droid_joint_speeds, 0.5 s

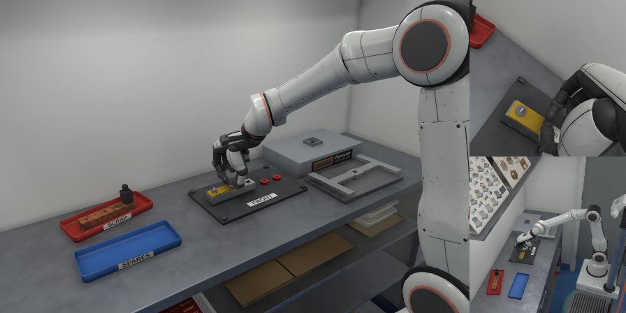R joints -6 8 112 -1 24 -13, 660 95 54, 3 1 -100, 99 16 3, 0, tips 25 53 153, 26 84 157, 9 63 93, -15 60 83, -31 59 75. Torso joints 368. Base. Camera -151 450 531, 83 -38 -40, -43 -90 -3

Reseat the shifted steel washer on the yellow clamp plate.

[0.00, -0.04, -0.03, -0.03, 0.08, -0.01, 1.00, 0.000, 0.000, 0.000, 0.000, 0.000, 0.000, 0.000, 0.000, 0.000, 0.000, 0.000, 0.000, 0.000, 0.000, 0.000, 0.000, 0.000, 0.000, 0.000]
